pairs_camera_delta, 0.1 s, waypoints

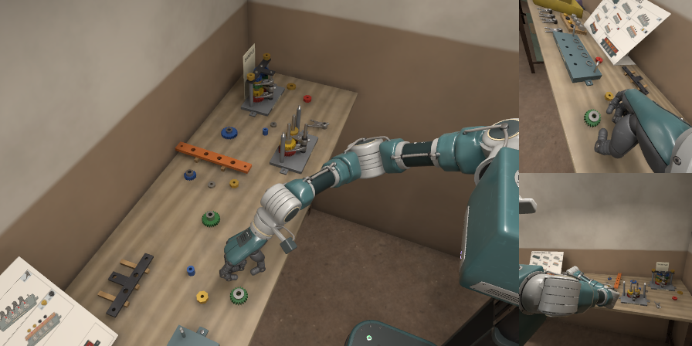R -37 256 935, 5 80 59, -96 21 -20, 18, tips 17 24 106, 17 70 108, 6 44 75, -10 41 66, -22 39 60. Base. Camera 924, 0 -67 -74

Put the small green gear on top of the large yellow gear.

position x=-2 y=+16 z=+7 rotation rx=-0.1 ry=-0.1 rz=+0.2 grip=+1 thumb thumb_x=+0 thumb_y=+0 thumb_z=+0 index index_x=+0 index_y=+0 index_z=+0 middle middle_x=+0 middle_y=+0 middle_z=+0 ring ring_x=+0 ring_y=-1 ring_z=+0 little little_x=+0 little_y=+0 little_z=-1 | base forward=+0 left=+0 turn_left=+0.0
